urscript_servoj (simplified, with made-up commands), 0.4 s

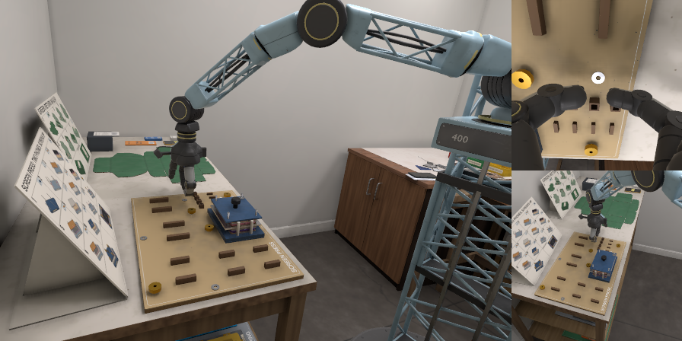R joints 44 74 -14 58 17 50 44, 614 -661 45, -1 1 -100, -22 -97 0, 22, tips 0 -24 158, 30 124 157, 0 21 160, -30 125 157. Torso joints 714. Camera 1022 240 472, -58 -75 -32, -81 58 9
servoj([0.7603, 1.2936, -0.2373, 1.0148, 0.2973, 0.8731, 0.7730])
rq_move(219)
set_thumb([0.000, -0.024, 0.158])
set_index([0.030, 0.124, 0.157])
set_middle([0.000, 0.021, 0.160])
set_ring([-0.030, 0.125, 0.157])
set_torso([0.714])

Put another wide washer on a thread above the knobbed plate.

servoj([0.7626, 1.3104, -0.2346, 1.0023, 0.3000, 0.8574, 0.7728])
rq_move(220)
set_ring([-0.030, 0.124, 0.157])
